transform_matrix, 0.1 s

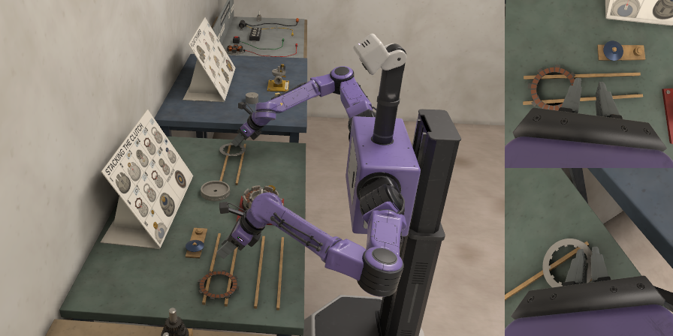R 547 -426 27, 56 -26 -79, -42 -91 0, 14. L 501 310 79, 56 -13 -82, -21 -98 1, 30. Base. Camera 332 1481 1065, 7 -85 -52, -100 -8 1
right matrix: 0.715 -0.416 0.562 0.547 -0.325 -0.910 -0.259 -0.426 0.619 0.002 -0.785 0.027; gripper: 0.014
left matrix: 0.798 -0.212 0.564 0.501 -0.167 -0.977 -0.130 0.310 0.579 0.009 -0.815 0.079; gripper: 0.030
base: 0.000 0.000 0.000

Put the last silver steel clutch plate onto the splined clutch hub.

right matrix: 0.715 -0.416 0.562 0.547 -0.326 -0.909 -0.259 -0.426 0.619 0.002 -0.786 0.027; gripper: 0.000
left matrix: 0.806 -0.170 0.567 0.508 -0.140 -0.985 -0.096 0.334 0.575 -0.002 -0.818 0.069
